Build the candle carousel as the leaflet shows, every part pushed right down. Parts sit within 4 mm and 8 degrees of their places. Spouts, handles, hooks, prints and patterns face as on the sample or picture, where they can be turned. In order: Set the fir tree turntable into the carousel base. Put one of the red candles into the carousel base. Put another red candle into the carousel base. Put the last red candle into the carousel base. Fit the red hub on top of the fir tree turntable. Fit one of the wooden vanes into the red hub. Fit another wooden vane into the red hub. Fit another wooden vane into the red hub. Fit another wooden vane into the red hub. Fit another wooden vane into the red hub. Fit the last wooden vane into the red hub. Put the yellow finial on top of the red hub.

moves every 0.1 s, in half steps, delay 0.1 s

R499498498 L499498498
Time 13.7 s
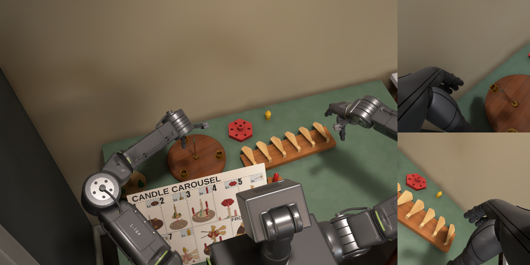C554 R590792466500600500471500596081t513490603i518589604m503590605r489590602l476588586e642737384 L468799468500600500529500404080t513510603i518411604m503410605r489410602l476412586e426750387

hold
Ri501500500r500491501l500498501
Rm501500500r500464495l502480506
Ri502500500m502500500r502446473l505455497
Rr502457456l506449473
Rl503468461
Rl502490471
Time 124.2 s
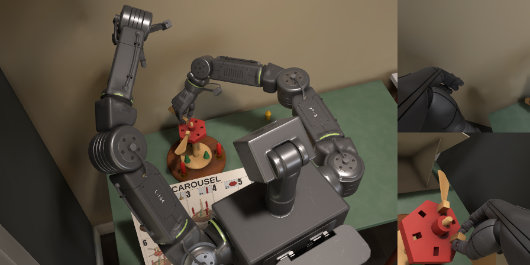C554 R472807489498600499423498436001t513530604i514550605m506538553r491536547l482535543e555756474 L447714474500600500548500412080t513510603i518411604m503410605r489410602l476412586e449695382

R501500498500496500500t500499500i500501500
R501500498t500498500i500502500
Ri500502500
Rt500498500
Rt500498500m500500501r500499501l500500501
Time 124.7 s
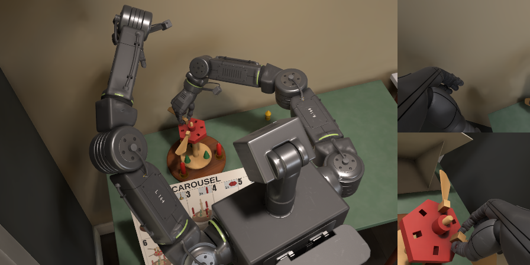C554 R471807489499600499424498435005t513527604i514553605m506538553r491536547l482535543e554757473 L447714474500600500548500412080t513510603i518411604m503410605r489410602l476412586e449695382

Rt500498500i499500500m500499505r500498503l501498502
Ri499501500m500500505r500499505l500498504
Ri499501500m500500505l500499503
Ri499501500m499500505r500500502
Rm499499503r500500502l500500501
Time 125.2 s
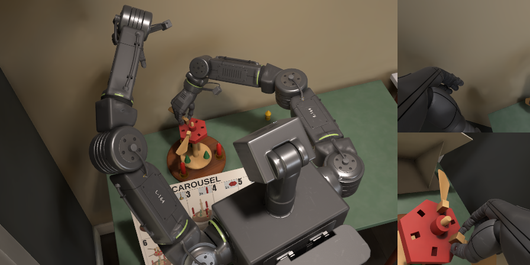C554 R471807489499600499424498435008t513525604i513554605m506537560r491534552l482533547e554757473 L447714474500600500548500412080t513510603i518411604m503410605r489410602l476412586e449695382

Rm500500503l500500501
Rr500500502
R501496498m500500501r500500502l501500501
R501486498l501500501
R504472497l501500501
R506454497r500500501l500500501
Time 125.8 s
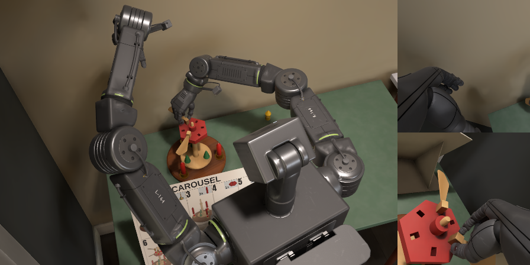C554 R471806489499600499424498435007t513525604i513554605m505537562r491534555l482533549e554756473 L447714474500600500548500412080t513510603i518411604m503410605r489410602l476412586e449695382

R518442496500502500500t500497500i500503500l500500502e519462503
R555448491499506497500e561460513
R595464488499512497500
R631492485499514497500
R653516483500516500500
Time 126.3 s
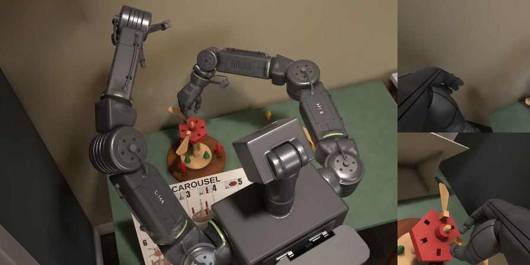C554 R483798488499600500421499439012t513522604i513557605m505537562r491534556l482533550e568750476 L447714474500600500548500412080t513510603i518411604m503410605r489410602l476412586e449695382

R661536481498516499500
R662548479498516499500e662516484
R660554478499516497500e656516469 Le501504507
R660556478499516497500e648516458
R660558478499518497500e643520446
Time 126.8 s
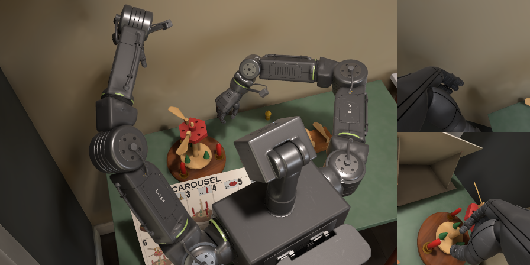C554 R514806485499600500415499448012t513522604i513557605m505537562r491534556l482533550e601752473 L447714474500600500548500412080t513510603i518411604m503410605r489410602l476412586e449695382

R659560480497518496500
R655568480497518496500
R650578480499516497500
R638594482499516497500
R623608483499516497500
